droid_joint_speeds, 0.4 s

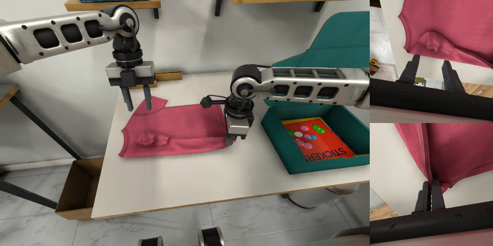R joints 77 49 -93 113 -99 83 -12, 375 -187 826, -8 0 -100, 97 -23 -8, 4. L joints 92 18 -95 73 -75 95 49, 468 74 922, -26 0 -97, -10 -99 2, 44. Torso joints 378. Base. Head -8 50. Camera 116 -11 1246, 64 -9 -77, -14 -99 0

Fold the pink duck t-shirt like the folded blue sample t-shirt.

[-0.01, -0.03, 0.01, -0.09, 0.06, 0.02, 0.03, 0.98, 0.00, 0.00, 0.00, 0.00, 0.00, 0.00, 0.00, 0.60, 0.000, 0.000, 0.000, 0.000, 0.00, 0.00]
